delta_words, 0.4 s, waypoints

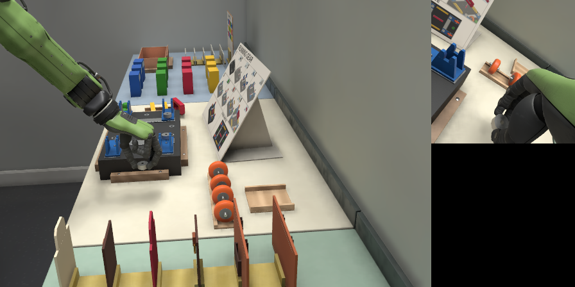R -189 482 1020, 4 100 0, 100 -4 3, 19, tips 15 29 124, 24 62 126, 6 63 125, -10 42 56. Base. Camera 566, -1 39 92, 100 3 0

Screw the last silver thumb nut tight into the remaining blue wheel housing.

R left 32 up 52 away 47 tipnear 1 ccw 9 tipleft 2 close 15t501509498i499494498m500496499 B500500500
